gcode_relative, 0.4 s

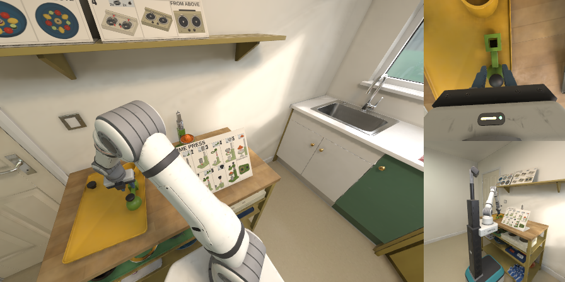R 554 290 98, 20 -2 -98, -10 -99 -1, 35. Base. Camera -1 111 726, 69 -35 -63, -46 -89 0

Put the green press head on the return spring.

G91 G1 X15.4 Y-2.5 Z-54.0 A0.4 B-0.2 C0.0 S34.7
